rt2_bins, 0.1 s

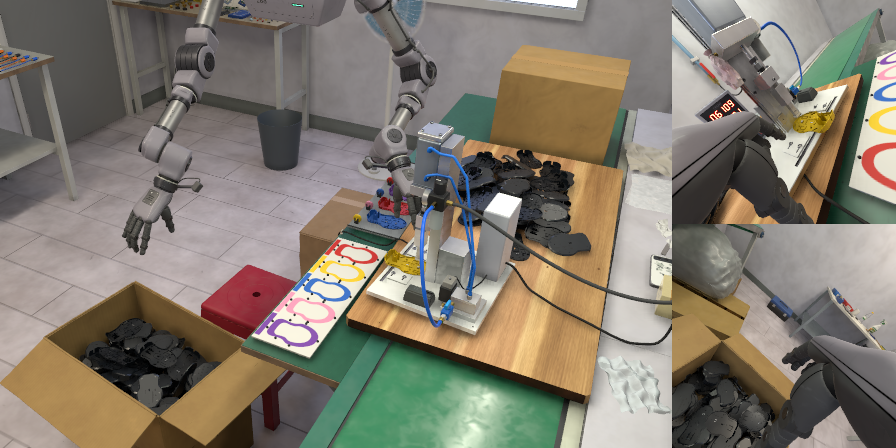R 641 -76 51, -1 -11 -99, 100 -9 0, 96, tips 15 -12 123, 26 105 124, 5 106 125, -16 106 122, -40 102 103. L 318 517 106, 16 19 -97, -61 -75 -25, 71, tips 15 12 123, 26 -105 125, 5 -43 74, -11 -40 66, -27 -38 60. Base. Camera 1657 929 963, -77 -36 -53, -44 90 2

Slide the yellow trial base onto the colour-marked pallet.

0 128 128 128 128 128 128 0 128 128 128 128 128 128 128 128 128 128 128 128 128 128 128 129 128 129 129 130 126 95 129 126 128 128 130 128 128 128 128 128 128 128 128 128 128 128 128 128
